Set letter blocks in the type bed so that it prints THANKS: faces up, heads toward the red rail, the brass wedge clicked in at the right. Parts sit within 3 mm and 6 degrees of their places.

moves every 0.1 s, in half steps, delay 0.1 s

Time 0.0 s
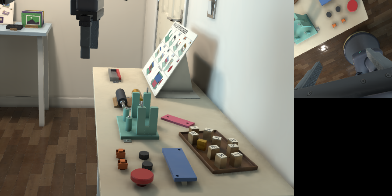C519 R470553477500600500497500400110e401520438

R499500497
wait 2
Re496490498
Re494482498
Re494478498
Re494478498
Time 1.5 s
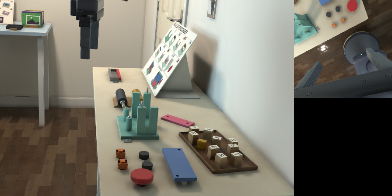C519 R470553477500600500497500400110e398505436

Re496458498
Re498458499
Re500458500
Re500458500
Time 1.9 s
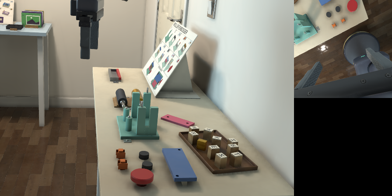C519 R470553477500600500497500400110e397495435

Re502458501
Re502458501
Re504460502
Re504460502
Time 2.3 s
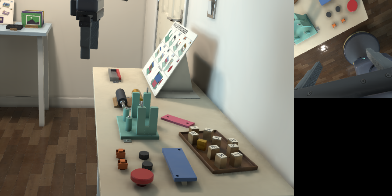C519 R470553477500600500497500400110e397486436

Re506460502
Re506460502
Re506464502
Re506470502
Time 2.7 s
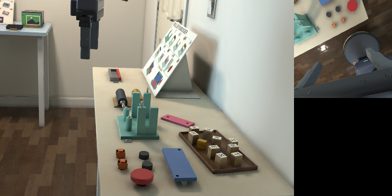C519 R470553477500600500497500400110e398478436

Re504476502
R500496500e504482502
Re502486501
R499498497
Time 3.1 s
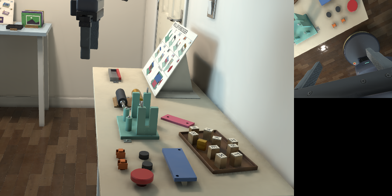C519 R470553477500600500497500400110e400472437

Re500492500
hold
hold
hold
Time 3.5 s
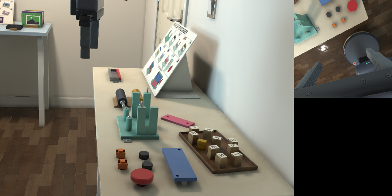C519 R470553477500600500497500400110e400470437

hold
hold
B502504501
B504511503
B507519504
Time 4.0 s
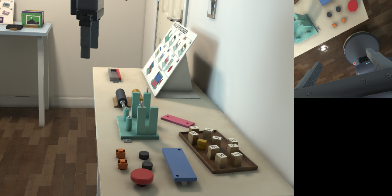C519 R471552478500600500497500400110e400470438

B510527506
B513535508
B515542510
B517547511
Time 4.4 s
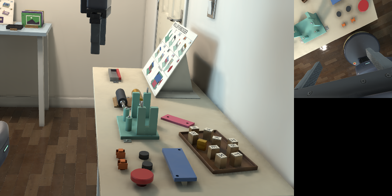C519 R475552493500600500499500400110e404470449

B519551512
B522557513
B523561514
B523563515
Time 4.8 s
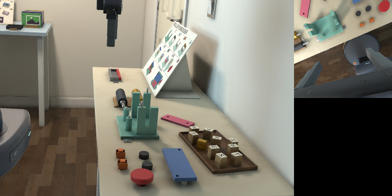C519 R482552520500600500503500400110e412470473

B523565515
B524567515
B525566515
B524565515
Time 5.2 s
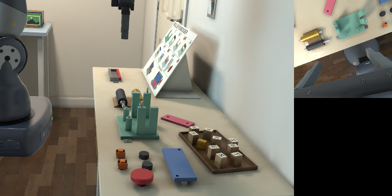C519 R488553553500600500507500400110e421470502

B523562515
B521557514
B520555513
B518550511
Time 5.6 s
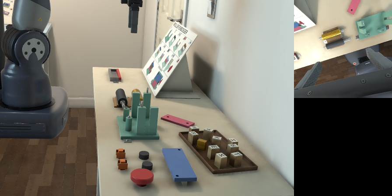C519 R493553584500600500512500401110e429470531

B516544510
B514536509
B511528507
B508522505
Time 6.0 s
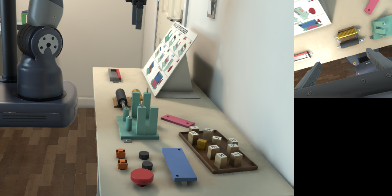C519 R496553605500600500515500401110e433470552

B505514503
hold
hold
hold
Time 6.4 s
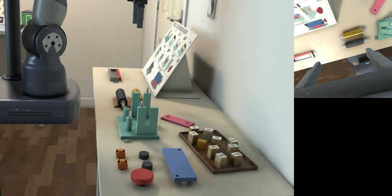C519 R497553611500600500515500401110e434470559

hold
hold
hold
R508508480500498500460
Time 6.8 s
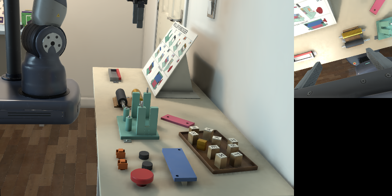C519 R496553611500600500515500401110e434470559

R518518460500498500460
R528528436500496500460
R536536422500494500460
R539540414500492500460
